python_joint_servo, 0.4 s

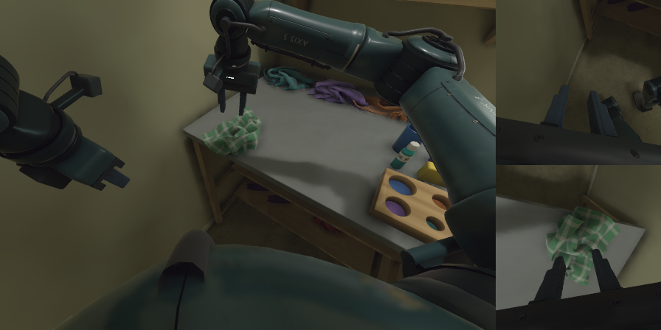R joints 94 25 -80 88 -98 94 -96, 536 -83 956, 23 2 -97, 37 92 11, 38. L joints 88 50 -68 136 84 -103 42, 366 164 959, 34 -1 -94, -61 -76 -21, 28. Torso joints 299. Base. Head -14 48. Camera 105 -19 1225, 64 -16 -75, -24 -97 0
right.servo_j([1.641, 0.435, -1.402, 1.529, -1.711, 1.643, -1.671])
right.gripper.move(0.038)
left.servo_j([1.536, 0.868, -1.194, 2.371, 1.460, -1.794, 0.738])
left.gripper.move(0.028)
torso.move(0.299)
base.move(0.000, 0.000, 0.000)
head.move(-0.241, 0.846)

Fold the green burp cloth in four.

right.servo_j([1.600, 0.288, -1.445, 1.268, -1.736, 1.559, -2.058])
